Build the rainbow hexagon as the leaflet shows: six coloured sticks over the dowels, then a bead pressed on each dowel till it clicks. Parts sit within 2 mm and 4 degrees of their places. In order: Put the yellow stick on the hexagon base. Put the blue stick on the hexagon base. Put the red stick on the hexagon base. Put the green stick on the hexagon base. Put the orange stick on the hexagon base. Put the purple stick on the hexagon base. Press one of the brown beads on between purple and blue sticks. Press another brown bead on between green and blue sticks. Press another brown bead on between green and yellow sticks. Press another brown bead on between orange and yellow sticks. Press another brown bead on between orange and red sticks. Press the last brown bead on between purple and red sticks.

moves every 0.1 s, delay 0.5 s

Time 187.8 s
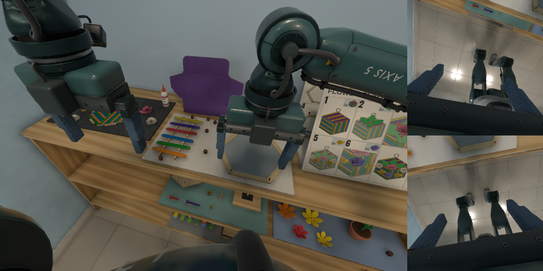C541 R522567309499600500598501478110e594528291 L459550302500600499598500478110e389491276 E513542

hold
B501501501
B503504503
B505509505
B508514508
B511518511
B514522514
B516526516
B518530518
B519533520
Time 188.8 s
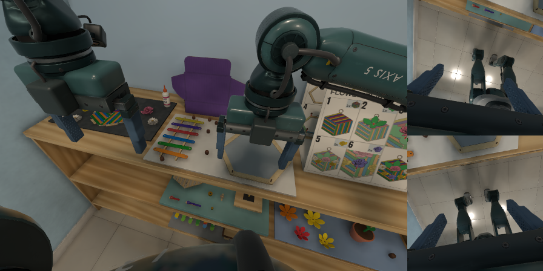C541 R522567309499600500598501478110e593528291 L459550302500600499598500478110e389491276 E513542

B520535521
B522537522
B523539523
B523540524
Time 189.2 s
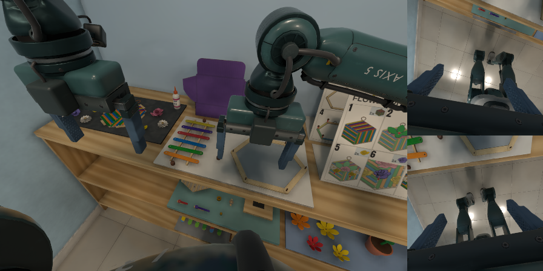C541 R522567309499600500598501478110e593528291 L459550302500600499598500478110e389491276 E513542

B523540524
B524540525
B523539524
B523538523
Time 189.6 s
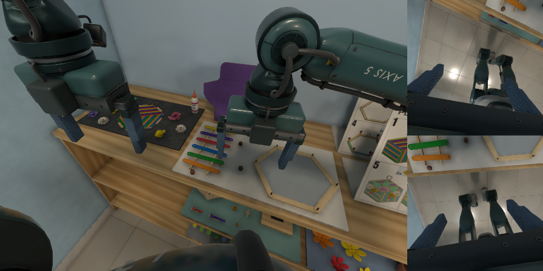C541 R522567309499600500598501478110e591528294 L459550302500600499598500478110e386491277 E513542

B522537522
B520534521
B519532520
B517529518
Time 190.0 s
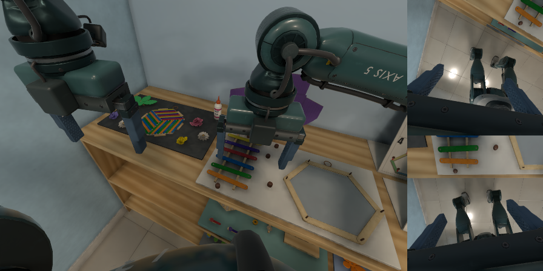C541 R522567309499600500598501478110e591528293 L459550302500600499598500478110e387491277 E513542

B515525515
B512521512
B510516510
B508512508
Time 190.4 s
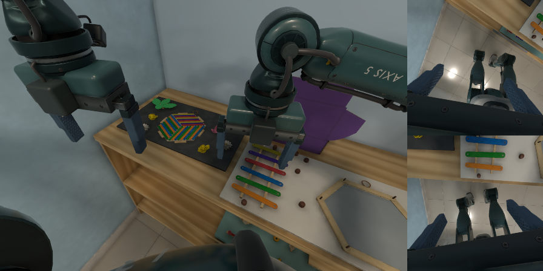C541 R522567309499600500598500478110e594528291 L459550302500600499598500478110e389491276 E513542

B505508505
hold
hold
hold
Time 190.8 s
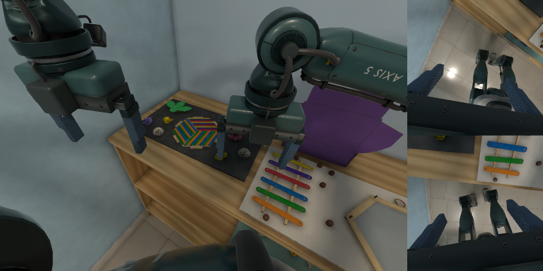C541 R522567309500600500598500478110e593528292 L459550302500600499598500478110e388491276 E513542

hold
hold
hold
hold
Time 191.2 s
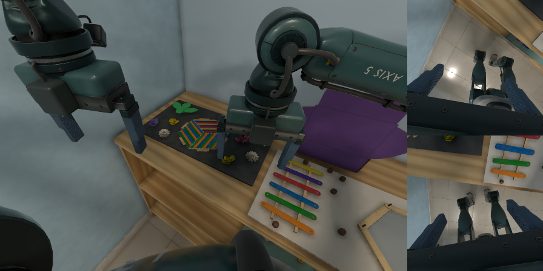C541 R522567309500600500598500478110e594528291 L459550302500600499598500478110e389491276 E513542

E498500
E483500
E455500
E420500
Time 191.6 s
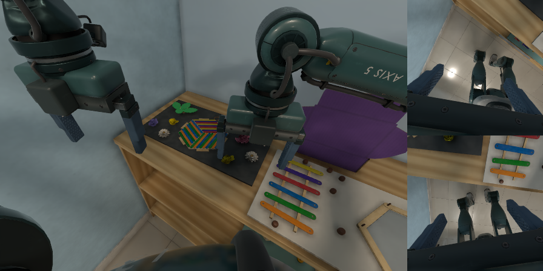C541 R522567309499600500598501478110e594528291 L459550302500600499598500478110e389491276 E513542

E388500
E368500
E361500
E370500
E394500
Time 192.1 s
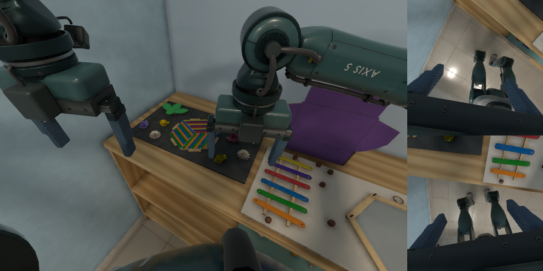C541 R511567311499600500600501492110e584528304 L449550296500600499600500492110e384491260 E505542

E430500
hold
hold
hold
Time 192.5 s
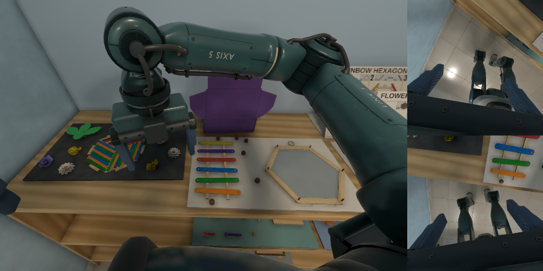C541 R467567306499600500589501546110e533528338 L422550260501600499589500546110e386491195 E473542

hold
hold
hold
R500503505500505500460e505493501
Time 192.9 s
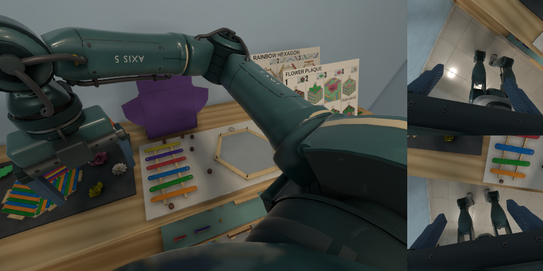C541 R450567296500600500576501565110e507528343 L418550241501600499576500565110e397491169 E459542

R500506510500511500500e510490503
R500510518500516500500e512495504
R499514523500519500500
R499517528500520500500
R499517529500520500500
R500517529500520500500
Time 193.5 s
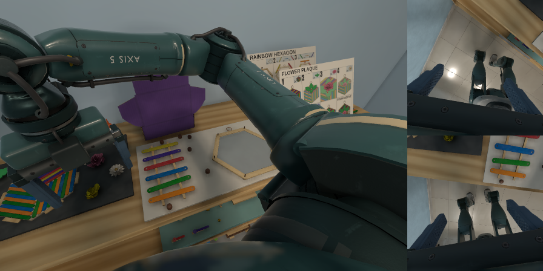C541 R450568297500600500578500563101e508526344 L418550240501600500575500566110e398491169 E459542

R499517529500520500500
R499517529500520500500
R499517529500520500500
R499518529500520500500
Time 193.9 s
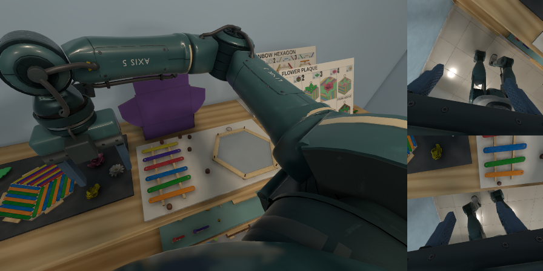C541 R449574307500600500592500540070e514528346 L418550240501600499575500566110e398491168 E459542

R499517529500520500500
R499517529501520500500
R499517529501520501500
R499518529500520501500
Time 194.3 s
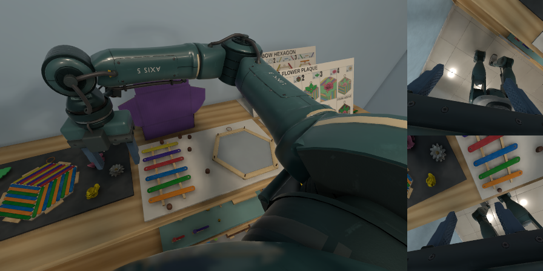C541 R449581319500600499599500511070e519533348 L418550240501600500575500566110e398491168 E459542

R499517529500520500500
R499517530500520500500
R499517529500520500500
R500517529500520500500
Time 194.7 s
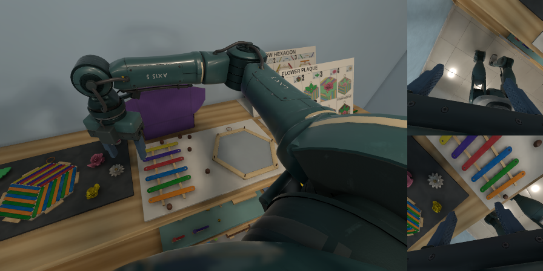C541 R449588331500600500598500482070e522536349 L418550240501600500575500566110e398491168 E459542

R499517529501520500500
R499518529501520500500
R499517529500520500500
R499517529500520500500
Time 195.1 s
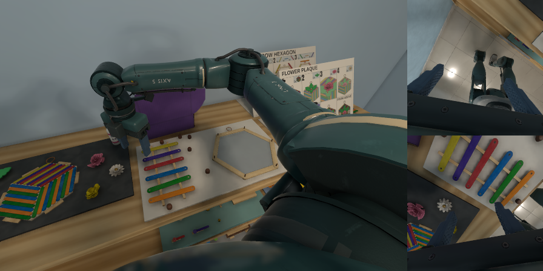C541 R448595343500600499589500455070e524540349 L418550240501600500575500566110e398491169 E459542

R499517529501520500500
R499516528501520500500
R498515526500519501500
R499512521500517501500
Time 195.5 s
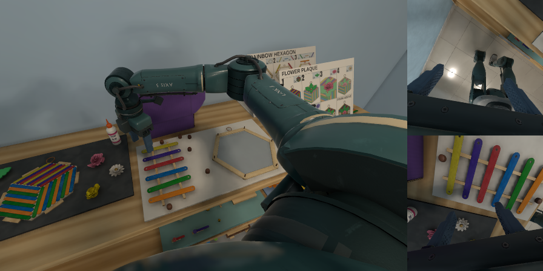C541 R448603355500600500573500431070e523543349 L418550240501600500575500566110e398491168 E459542

R499508515500514500500
R499504507501508500500
hold
hold
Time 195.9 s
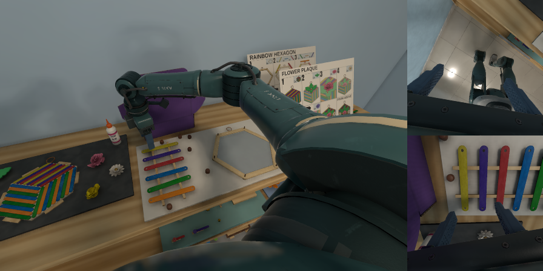C541 R448609366500600500553500415070e520545348 L418550240501600500575500566110e398491168 E459542

hold
R511519502500500500460
R519535504500500500460
R517531503500500500460
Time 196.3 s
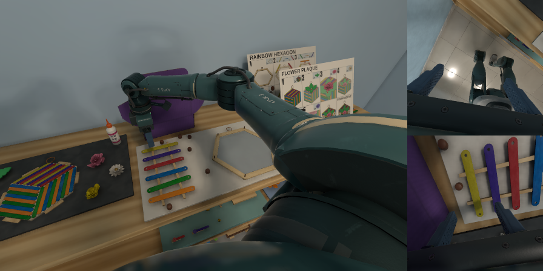C541 R447613372500600500535500406070e518547347 L418550240501600500575500566110e398491168 E459542

R505511501500499500468
hold
hold
hold
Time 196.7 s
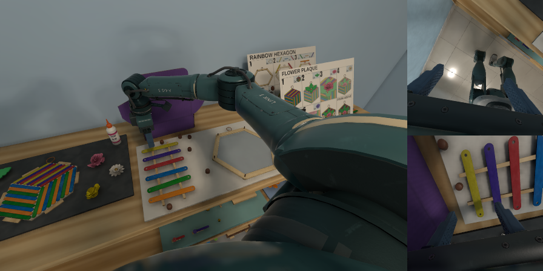C541 R450618373500600500535500406063e521551348 L418550240501600500575500566110e398491169 E459542

R500500500
R500505500
R500509500
R500509500
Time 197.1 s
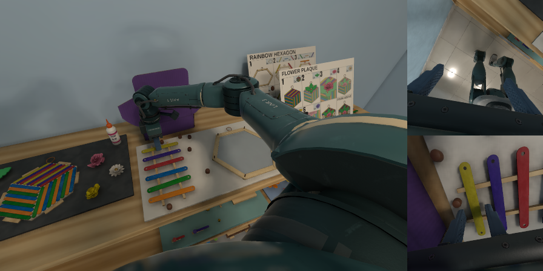C541 R453623373500600500536500407027e522552348 L418550240501600500575500566110e398491169 E459542

R500505500
hold
hold
R500500500500501500486
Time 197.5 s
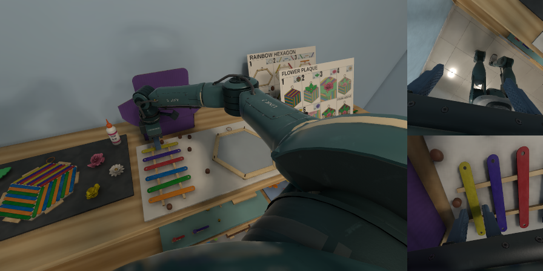C541 R453624373500600500536500407027e521553348 L418550240501600500575500566110e398491169 E459542

hold
hold
hold
R500499500
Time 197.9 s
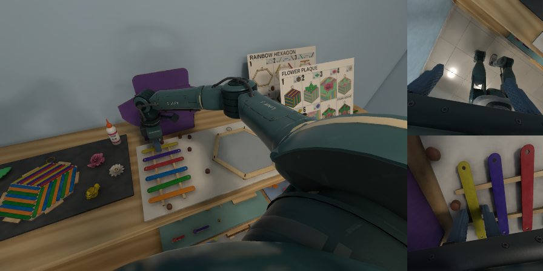C541 R453626373500600500536500407027e521553347 L418550240501600500575500566110e398491169 E459542

R500493500500500500494
R501487500500499500500
R507483500500494500500
R514482500500489500500
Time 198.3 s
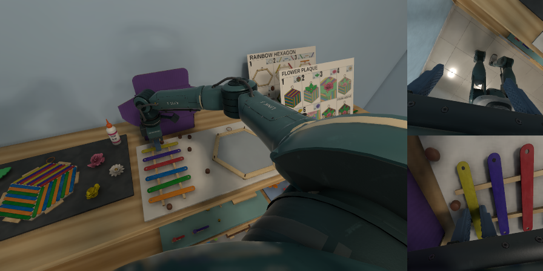C541 R453626373500600500535500406017e521553347 L418550240501600499575500566110e398491169 E459542

R523485501500485500500
R531491501499482500500
R537496502499480500500
R539499502500480500500
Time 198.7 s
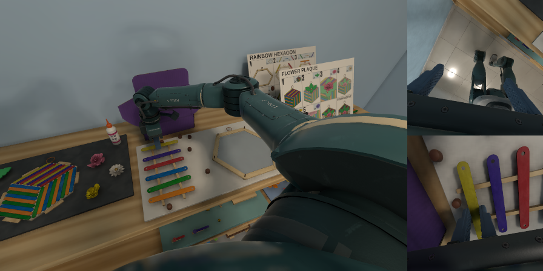C541 R454622373500600500538500408017e523551348 L418550240501600500575500566110e398491169 E459542

R539500501500480500500
R539500501500480500500
R539500501499480500500
R539501502499481499500
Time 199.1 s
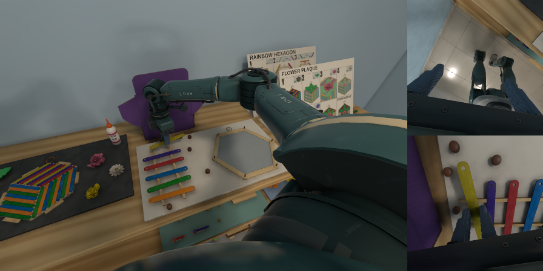C541 R464617374500600500556500417017e532549350 L418550240501600500575500566110e398491169 E459542

R540501502500481499500
R540501501500480500500
R538501501500480500500
R534502501500481500500
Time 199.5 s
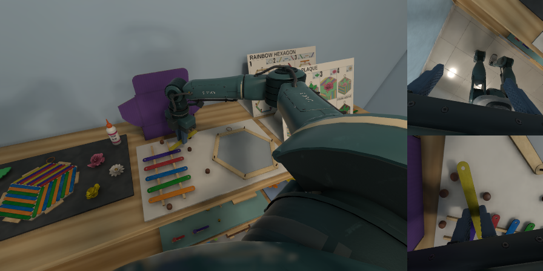C541 R482617374499600500580501440017e552547349 L418550240501600500575500566110e398491168 E459542

R527504501500483500500
R519505501500486500500
R510503501
R503501500500498499500
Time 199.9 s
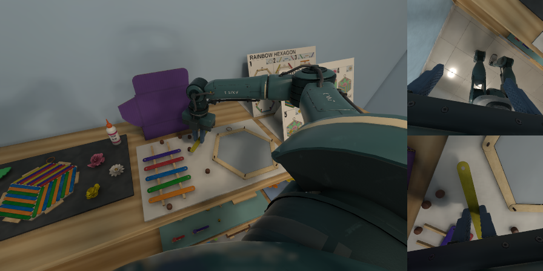C541 R496617375500600500592500462017e562546347 L418550240501600500575500566110e398491169 E459542

hold
hold
hold
hold
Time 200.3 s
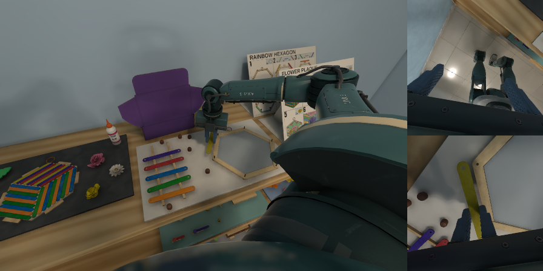C541 R507619375500600500599501484017e572545343 L418550240501600500575500566110e398491168 E459542

R502501500
R504503500
R505504499
R505503499
R505503499
R505503499
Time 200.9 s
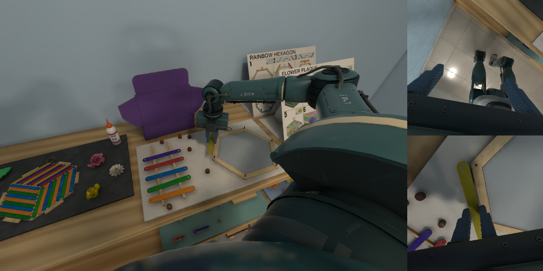C541 R507619375500600500599500484017e572545343 L418550240501600499575500566110e398491168 E459542

R505503499
R505503499
R505504499
R504504500
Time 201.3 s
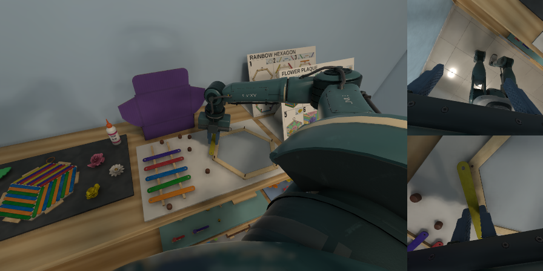C541 R509620375500600500599500484017e574545342 L418550240501600499575500566110e398491169 E459542

R502504500
R501504500
R500505500
R500506500
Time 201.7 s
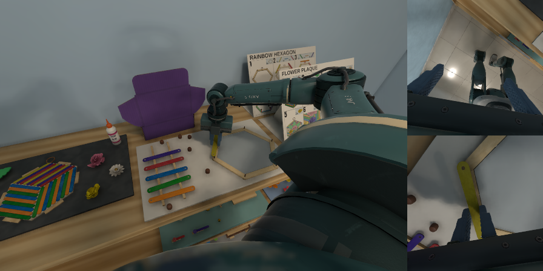C541 R511622375500600500599500484017e575545341 L418550240501600499575500566110e398491169 E459542

R500506500
R500506500500500501500
R500504500
R500502500
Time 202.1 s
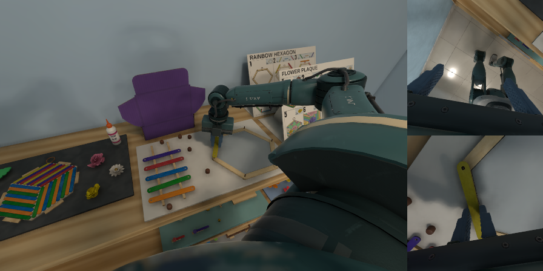C541 R512623374500600500599500484017e575546341 L418550240501600500575500566110e398491169 E459542

hold
hold
R500500500500500500510
R500500500500500500509
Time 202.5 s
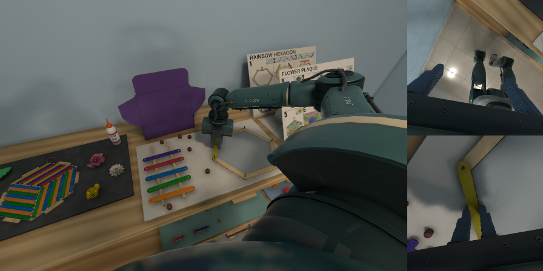C541 R512626375500600500599500484017e575546341 L418550240501600499575500566110e398491168 E459542

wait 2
R500499500
R500493500
R499487499500501500500
R494482496500506500500
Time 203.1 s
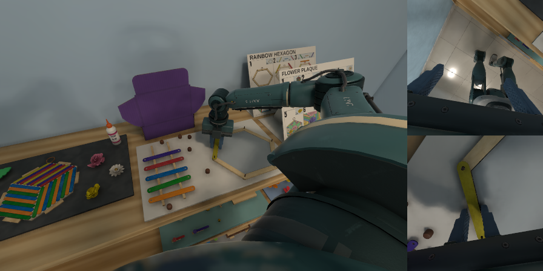C541 R512626375500600500599500484026e575546341 L418550240501600499575500566110e398491168 E459542

R488482491500511500500
R479486485499516500500
R473492481499519499500
R469496478500520499500e482499509
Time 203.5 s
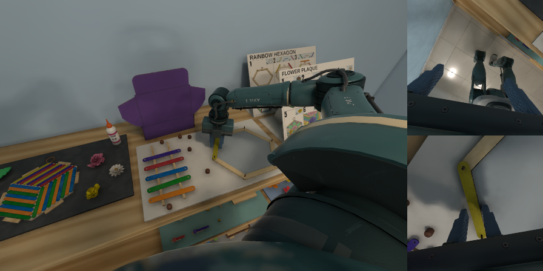C541 R511623374500600500599500483026e575546341 L418550240501600499575500566110e398491168 E459542

R467498476500520500500
R467499476500520500500
R467501476500520500500
R467501477500520500500
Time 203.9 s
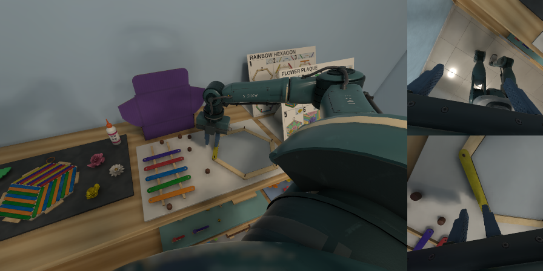C541 R505618370499600500594500466026e574545342 L418550240501600500575500566110e398491169 E459542

R467500476500520500500
R467499476500520500500
R467500476500520500500
R469503478500520500500
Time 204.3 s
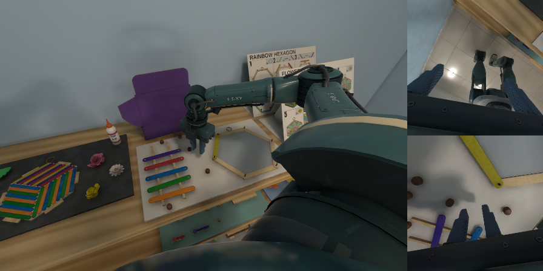C541 R490617359500600500579500438026e563546347 L418550240501600499575500566110e398491169 E459542

R472506480500520500500
R477510483500517500500
R484512489500513500500
R492509495500508501500
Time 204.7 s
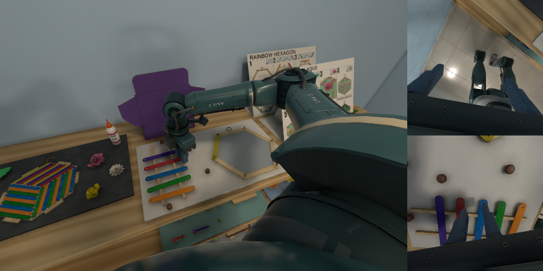C541 R476617349500600500558500418026e550549349 L418550240501600499575500566110e398491169 E459542

hold
hold
hold
R500504500
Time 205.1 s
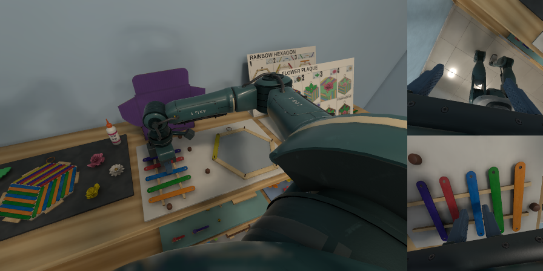C541 R467620342501600500536500407026e540552350 L418550240501600499575500566110e398491169 E459542

R500507500
R501509500
R500509500
R500507500
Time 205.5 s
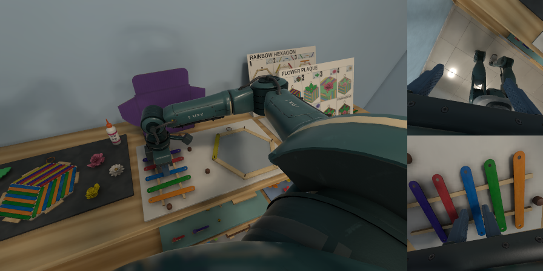C541 R466621342500600500534500406026e540553349 L418550240501600499575500566110e398491168 E459542

R500504500
hold
hold
R500500500500500500486
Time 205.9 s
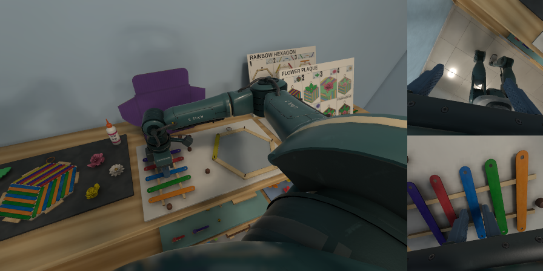C541 R466625342500600500534500406026e540554349 L418550240501600500575500566110e398491168 E459542

hold
hold
hold
R500499500
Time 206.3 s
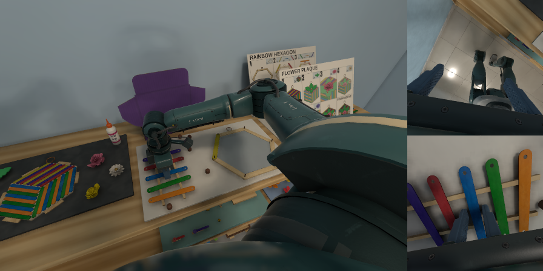C541 R466626342500600500534500406026e540555349 L418550240501600500575500566110e398491168 E459542

R500493500500500500494
R501487500e502490502
R508483501
R518482502
R531485503
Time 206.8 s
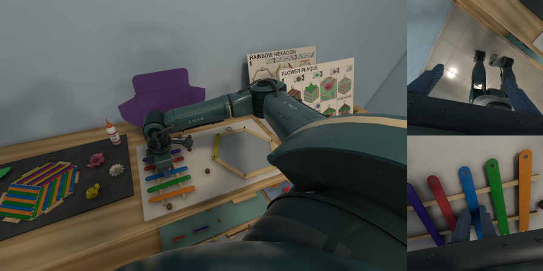C541 R466626342500600500534500406017e540555349 L418550240501600500575500566110e398491168 E459542

R541490504
R548496504
R551499504499499499500
R552501504
